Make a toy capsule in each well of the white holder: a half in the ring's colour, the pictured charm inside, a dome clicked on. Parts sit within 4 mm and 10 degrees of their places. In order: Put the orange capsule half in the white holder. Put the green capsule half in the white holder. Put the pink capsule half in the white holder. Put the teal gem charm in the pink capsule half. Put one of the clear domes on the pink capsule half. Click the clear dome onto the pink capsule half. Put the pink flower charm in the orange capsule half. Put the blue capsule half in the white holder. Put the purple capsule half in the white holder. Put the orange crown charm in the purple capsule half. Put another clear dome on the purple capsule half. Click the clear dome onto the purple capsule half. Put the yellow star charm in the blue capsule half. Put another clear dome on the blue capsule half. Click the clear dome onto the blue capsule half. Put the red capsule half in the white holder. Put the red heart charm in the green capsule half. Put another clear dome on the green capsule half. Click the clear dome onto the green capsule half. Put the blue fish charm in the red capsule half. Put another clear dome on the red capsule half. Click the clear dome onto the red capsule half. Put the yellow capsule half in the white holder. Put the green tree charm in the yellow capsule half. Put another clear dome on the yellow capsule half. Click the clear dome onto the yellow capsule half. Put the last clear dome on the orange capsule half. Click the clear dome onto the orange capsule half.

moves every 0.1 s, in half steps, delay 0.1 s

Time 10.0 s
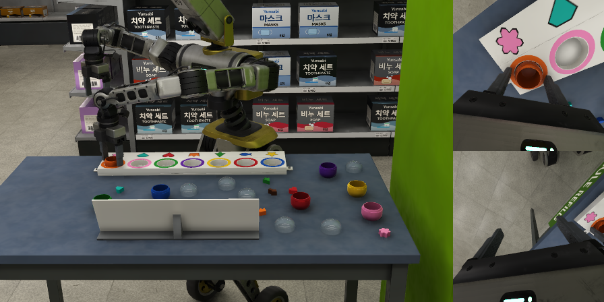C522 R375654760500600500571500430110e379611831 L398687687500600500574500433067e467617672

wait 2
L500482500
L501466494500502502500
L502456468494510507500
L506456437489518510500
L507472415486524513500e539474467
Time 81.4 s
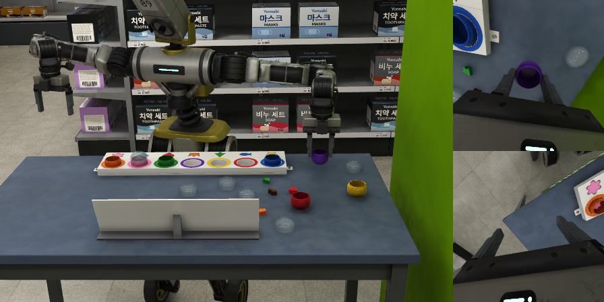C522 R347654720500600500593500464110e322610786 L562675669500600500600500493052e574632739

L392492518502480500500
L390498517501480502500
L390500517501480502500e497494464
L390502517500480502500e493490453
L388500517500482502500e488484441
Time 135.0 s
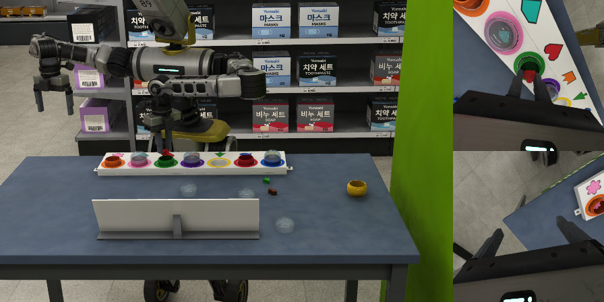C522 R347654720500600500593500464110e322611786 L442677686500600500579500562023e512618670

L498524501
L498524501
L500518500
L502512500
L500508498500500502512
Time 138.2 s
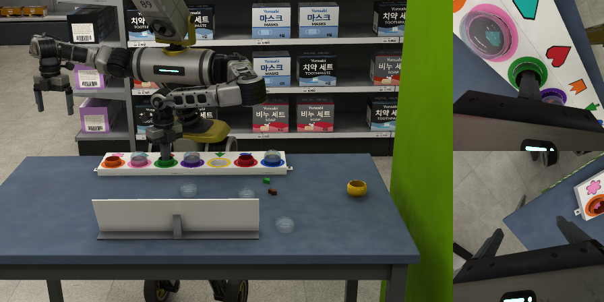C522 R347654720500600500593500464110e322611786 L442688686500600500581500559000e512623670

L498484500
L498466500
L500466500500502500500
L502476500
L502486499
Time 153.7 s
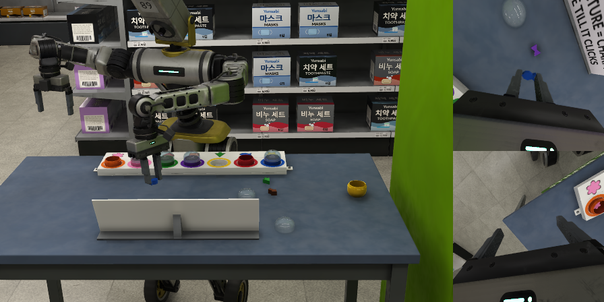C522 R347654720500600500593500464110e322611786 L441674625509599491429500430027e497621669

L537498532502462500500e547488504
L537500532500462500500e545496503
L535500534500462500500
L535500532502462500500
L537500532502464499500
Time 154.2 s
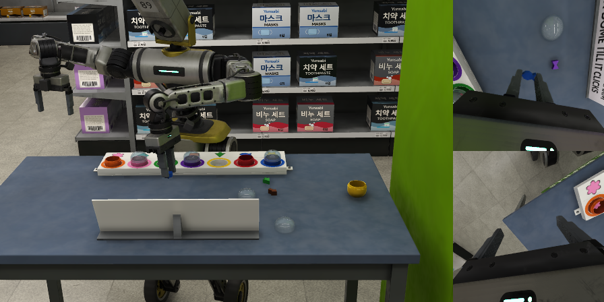C522 R347654720500600500593500464110e322611786 L451674634511599494458499409027e510619670

L537500532500464498500
L537500532500462500500
L537500534500462500500
L537500534502464500500
L537500532502464500500
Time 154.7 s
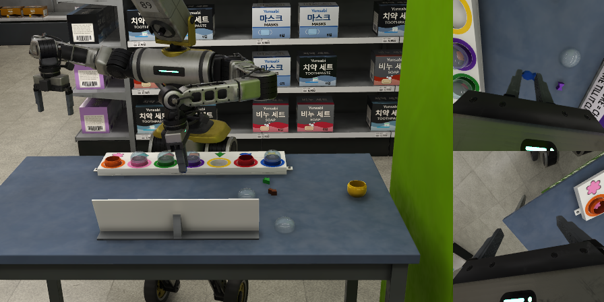C522 R347654720500600500593500464110e322611786 L461674643512599499492500400027e521620672

L537500532500462500500
L535500532500462500500
L535500534502464500500e539496518
L537500534502464499500
L537500532500462498500
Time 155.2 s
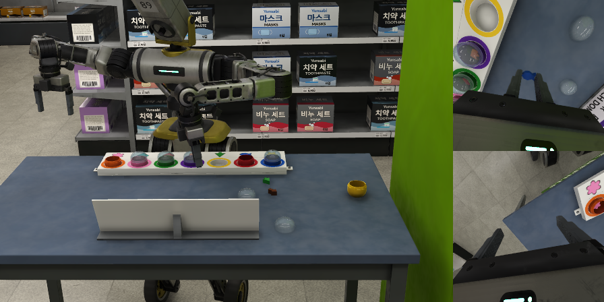C522 R347654720500600500593500464110e322611786 L472674652511599503527500404027e533620676

L537500532500462500500
L535500532500464500500
L535500532500464500500
L537500532500464500500
L537500532502464500500
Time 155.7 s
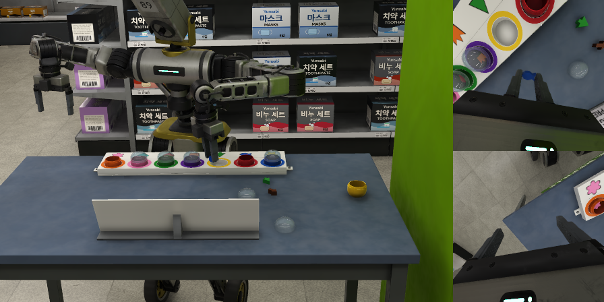C522 R347654720500600500593500464110e322611786 L482674661510599507559500419027e544621683

L537500534502462500500
L537500534500462500500
L537500532500464498500
L535500532500464498500
L535500532500464500500
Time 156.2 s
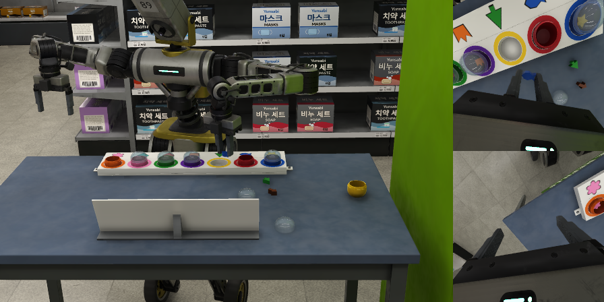C522 R347654720500600500593500464110e322611786 L492674670506599510583500445027e555623693

L537500532500464500500
L537500532502462500500
L535502532502462500500
L534504529500464500500
L528508526500468500500
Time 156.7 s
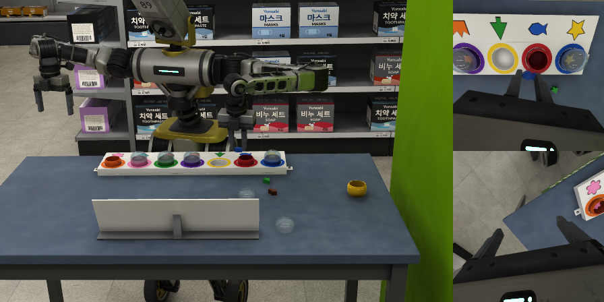C522 R347654720500600500593500464110e322611786 L502674679502599512597501477027e565624706

L520514520500476500500
L512516511500486498500
L507512504
L502508500
hold
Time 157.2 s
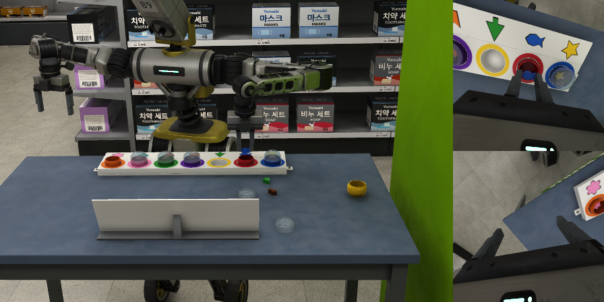C522 R347654720500600500593500464110e322611786 L507677684501599512600500496027e569626714

hold
hold
L498510500
L498522501
L500522502
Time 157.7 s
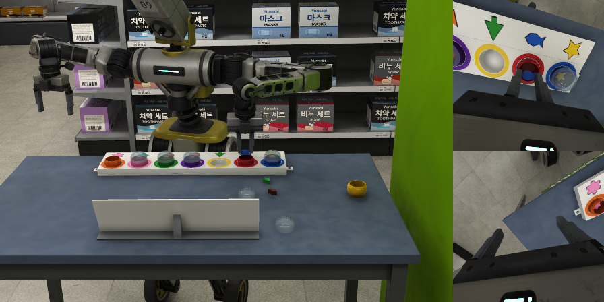C522 R347654720500600500593500464110e322611786 L507679684501599512600500496027e569626714

L500516500
L500510498
L500506500500500500513
hold
hold
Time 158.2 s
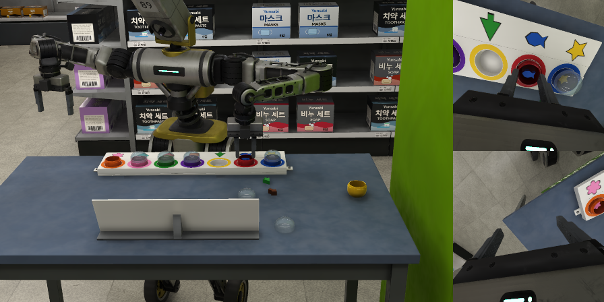C522 R347654720500600500593500464110e322611786 L507682684501599512600500496040e569626714

hold
L500500500498500501500
L500500500487500501500
L500500500477500500518
L500500500483500502500
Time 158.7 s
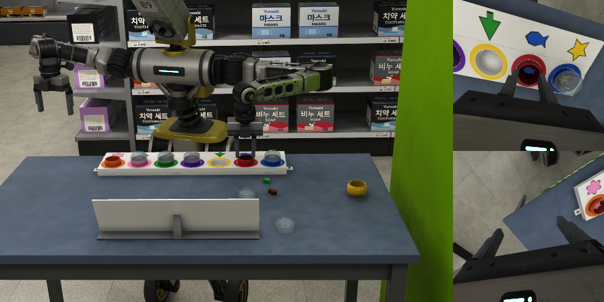C522 R347654720500600500593500464110e322611786 L507682684500600506600500496040e569626715

L500500500494500500500
hold
L498500500500500500514
hold
hold
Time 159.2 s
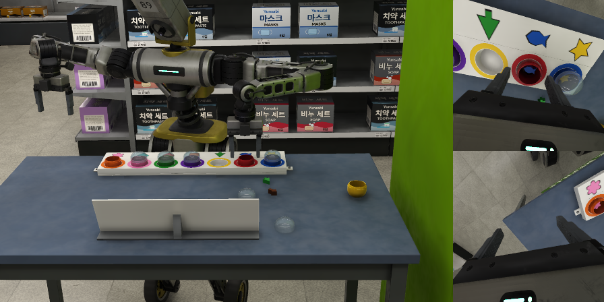C522 R347654720500600500593500464110e322611786 L507682684500600500600500496072e570626718

hold
L503484495
L506472485
L512474453494500500500
L518482420487502501500
L523490403485504500500
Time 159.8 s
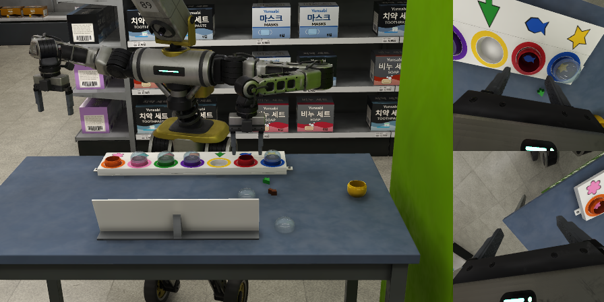C522 R347654720500600500593500464110e322611786 L508678676499600497600501496072e570626717

L526498397484504500500
L527500395484504500500
L526500397484504500500
L526502397484504500500
Re500502500 L527502395483504502500e485492469
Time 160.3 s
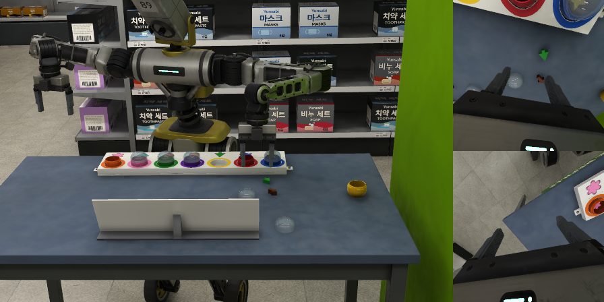C522 R347654720500600500593500464110e322611786 L515677648498599483600500492072e567626710

L525500395483504502500
L525498395481504501500
L526502397484504500500
L527500395485504500500
L525500395491504502500
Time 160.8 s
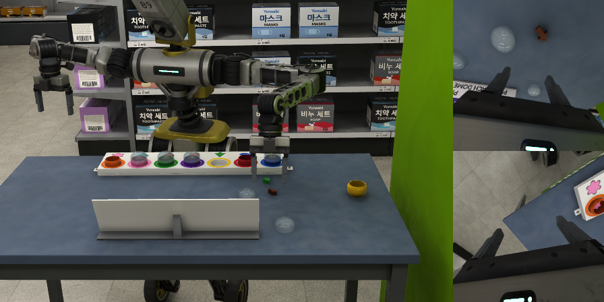C522 R347654720500600500593500464110e322612786 L522677620496595469599500488072e561625700

L524500397496504501500
L525502403
L525504409498502500500
L518510428498502500500
L511518449
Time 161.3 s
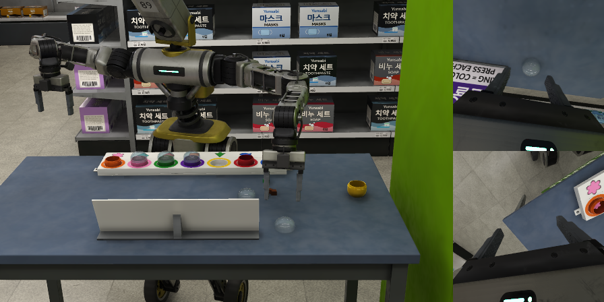C522 R347654720500600500593500464110e322612786 L529677593494594467599501485072e546625684

L506518469
L502512484
L500506494
L500502498
hold
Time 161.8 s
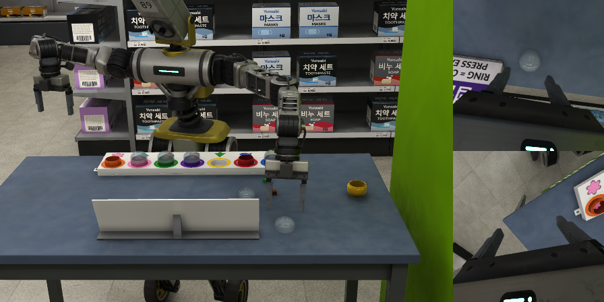C522 R347654720500600500593500464110e322612786 L530681587494594466599501485072e537627678

hold
L499512496500496500500
L500526494500490500500
L499542496500488500500e491508496
L500548498500488500500
L500540500500490500500
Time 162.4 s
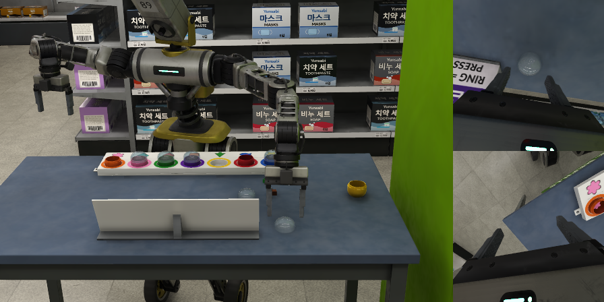C522 R347654720500600500593500464110e322611786 L530686587496594466600500490072e535629677

L500526500500492500500
L500512500
L500506500
hold
hold
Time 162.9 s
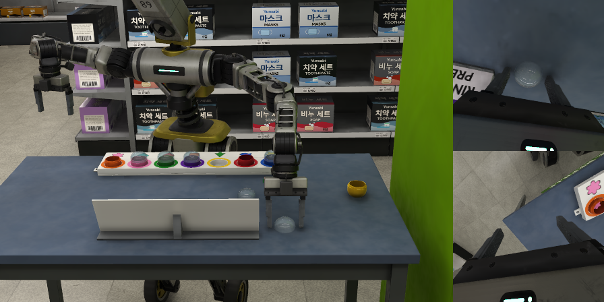C522 R347654720500600500593500464110e322611786 L530693586498594466600501496072e534631677

L500500500500500500477
hold
hold
hold
L500496500
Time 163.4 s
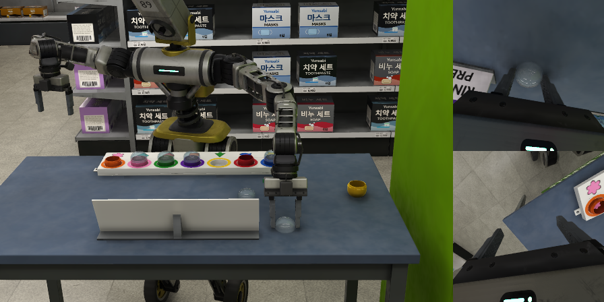C522 R347654720500600500593500464110e322611786 L530693586498594466600501496053e534631677

L500482500
L500464502500502500500
L497444514500514500500
L492432531500528500500
L488440555500534500500
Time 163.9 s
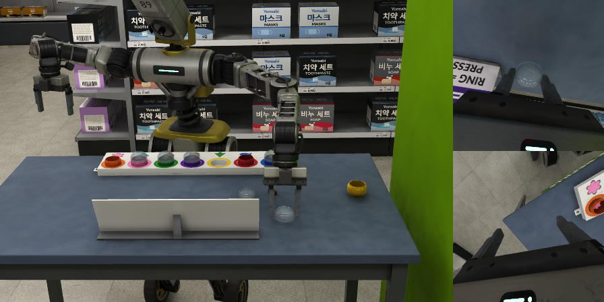C522 R347654720500600500593500464110e322611786 L529683588496594466599500489053e537628678

L481456576500534500500
L478474587502536500500
L477488591502536500500
L477496591502536500500
L476502593502536500500
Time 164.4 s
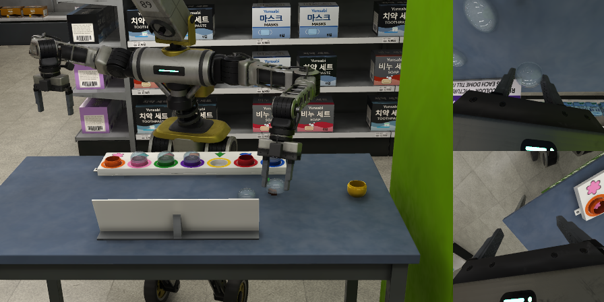C522 R347654720500600500593500464110e322611786 L524674610486594469590499457053e556625693

L476502593501536502500
L476502593501536502500
L476502593502536500500
L474502593502536500500
L474502593502536500500
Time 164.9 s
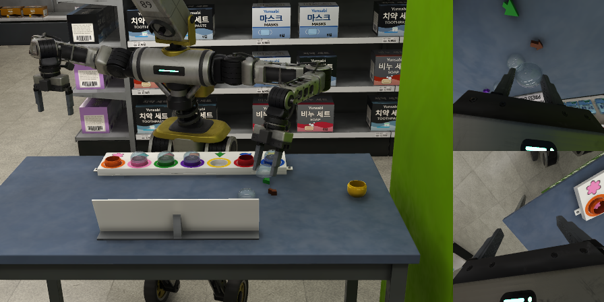C522 R347654720500600500593500464110e322611786 L518674636476594475571500429053e567626710

L476502593502536500500
L476502593502536500500e518508552
Re500504500 L477502591502536500500e516512552
L477500591502536500500e512508551
L477498591500536500500e508506550
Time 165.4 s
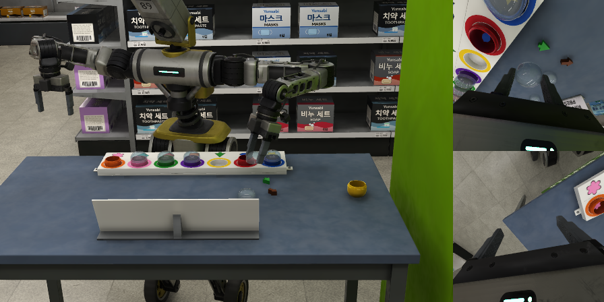C522 R347653720500600500593500464110e322612786 L512674661469594485543500410053e573627725

L477502591502536500500
L478506585502534500500
L484512562502526500500
L491518537500516500500
L496516517500508500500
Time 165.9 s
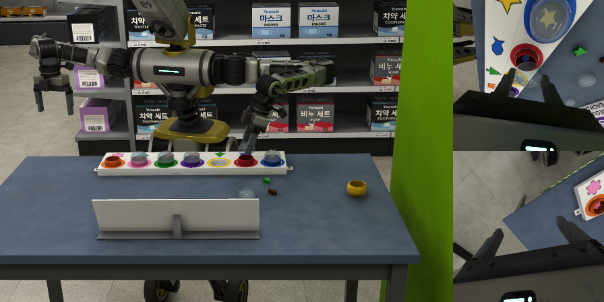C522 R347654720500600500593500464110e322611786 L506676682466594495515500401053e575628737

L499510506
L500506500
hold
hold
hold
L500510500
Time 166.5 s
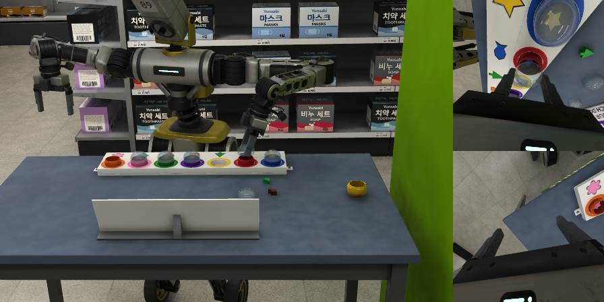C522 R347654720500600500593500464110e322611786 L506678684466594495513500401053e575628738

L500520500
L500522500
L500516500
L500510498
L500506498500500500511
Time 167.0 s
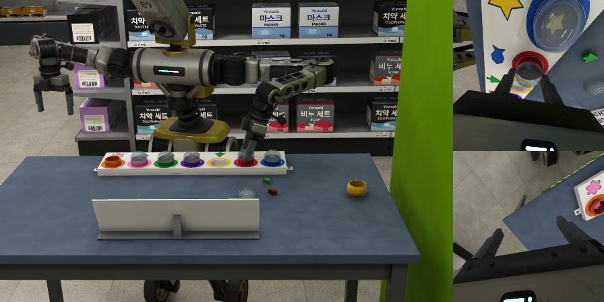C522 R347654720500600500593500464110e322611786 L506682684466594496513500401053e575627738

hold
hold
hold
L500498500500500498500
L500482500502500484500
L500466500505500470500
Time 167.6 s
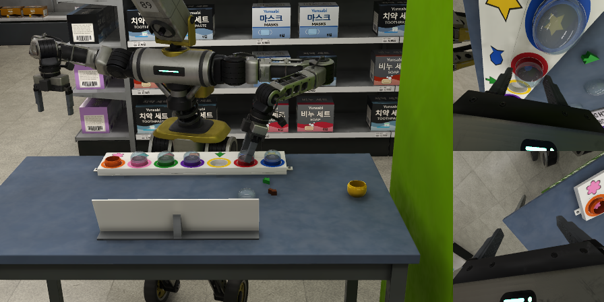C522 R347654720500600500593500464110e322611786 L506683683467594496513500401064e575627738

L502464500505500464500
L506472501505500464460
L504486501503500472460
L500500500503500480479
L500510500
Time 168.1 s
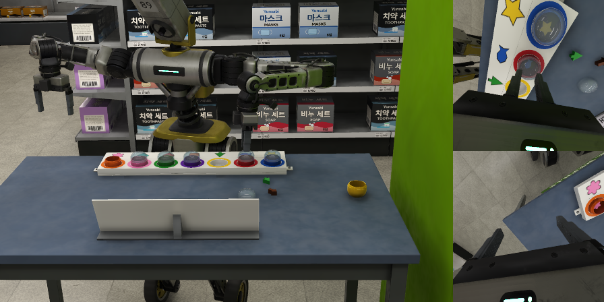C522 R347654720500600500593500464110e322611786 L507676684495600499513500401024e571626721

L502516500
L502518500
L500520500
L500526500502500499500
L502530500
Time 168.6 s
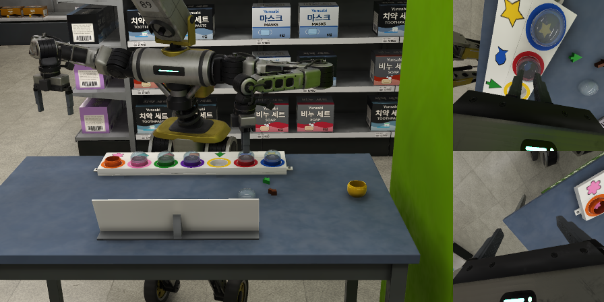C522 R347654720500600500593500464110e322611786 L507677684500600499513499401022e570626718

L502532500
L502532500
hold
hold
L502514500
L502498500
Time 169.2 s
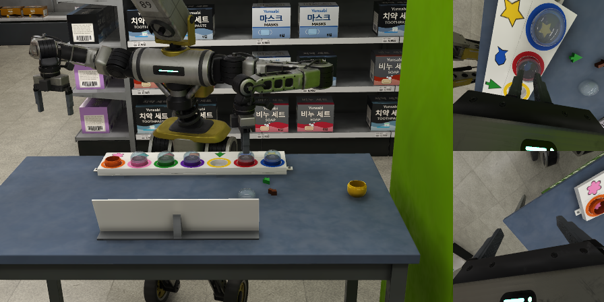C522 R347654720500600500593500464110e322612786 L507678683501600500513499401022e570626717

L504480499
L512468493
L539470475500502502500
L569480456
L588490448500504500500
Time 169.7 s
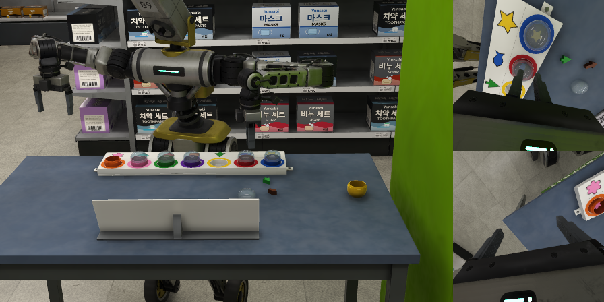C522 R347654720500600500593500464110e322612786 L513672680500600501513501401022e571626720

L591498445500504500540e510506527
L591500443498504500540e506506516
L591500443499504498536e502504507
L592500445499504498500e500500498
L591502445500504500500e499498489
